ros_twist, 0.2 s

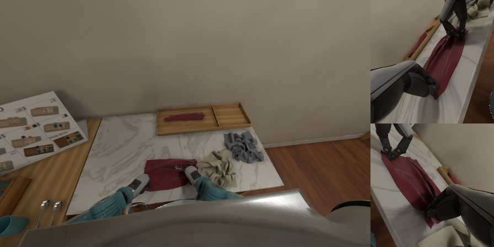R 253 -53 855, 7 2 -100, 94 33 7, 0, tips 15 44 124, 21 48 125, 7 51 125. L 246 152 854, 6 -3 -100, -87 48 -7, 0, tips 13 -48 123, 22 -49 125, 4 -47 125. Base. Camera 104 -10 1493, 60 -8 -79, -13 -99 0

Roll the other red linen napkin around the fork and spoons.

right_twist: {linear: {x: 0.000, y: 0.000, z: 0.000}, angular: {x: 0.00, y: 0.00, z: 0.00}}
right_gripper: {position: 0.000}
right_thumb: {thumb_x: 0.000, thumb_y: 0.000, thumb_z: 0.000}
right_index: {index_x: -0.001, index_y: 0.005, index_z: 0.001}
right_middle: {middle_x: 0.000, middle_y: 0.000, middle_z: 0.000}
left_twist: {linear: {x: 0.000, y: 0.000, z: 0.000}, angular: {x: 0.00, y: 0.00, z: 0.00}}
left_gripper: {position: 0.000}
left_thumb: {thumb_x: 0.000, thumb_y: 0.000, thumb_z: 0.007}
left_index: {index_x: 0.000, index_y: 0.000, index_z: 0.000}
left_middle: {middle_x: 0.000, middle_y: 0.000, middle_z: 0.000}
cmd_vel: {linear: {x: 0.000, y: 0.000}, angular: {z: 0.00}}
